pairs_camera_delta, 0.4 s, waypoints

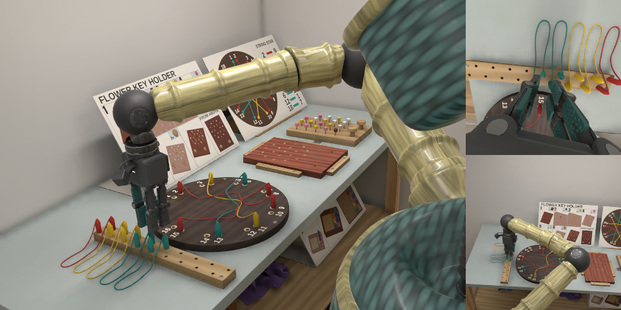R -166 131 1084, 8 92 39, -70 -22 68, 23. Camera 618, -6 -92 -39

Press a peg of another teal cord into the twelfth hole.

position x=-22 y=+16 z=-29 rotation rx=+0.1 ry=-0.3 rz=+0.7
